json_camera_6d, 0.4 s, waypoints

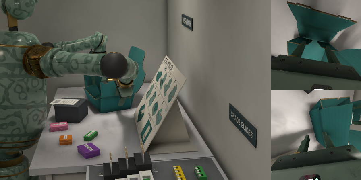R -72 38 1846, -20 57 79, -30 -81 51, 45. L -171 -43 2094, 4 96 28, 94 -14 33, 67. Base. Camera 610, -3 -96 -27
{"right": {"position": [-0.072, 0.038, 1.846], "rotation": [-0.932, 0.135, -0.336, -0.300, -0.807, 0.509], "gripper": 0.045}, "left": {"position": [-0.171, -0.043, 2.094], "rotation": [-0.352, -0.252, 0.902, 0.935, -0.136, 0.327], "gripper": 0.067}, "base": [0.000, 0.000, 0.000]}

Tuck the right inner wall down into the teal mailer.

{"right": {"position": [-0.077, 0.020, 1.857], "rotation": [-0.932, 0.134, -0.338, -0.301, -0.806, 0.509], "gripper": 0.045}, "left": {"position": [-0.168, -0.020, 2.093], "rotation": [-0.352, -0.251, 0.902, 0.936, -0.127, 0.330], "gripper": 0.027}, "base": [0.000, 0.000, 0.000]}
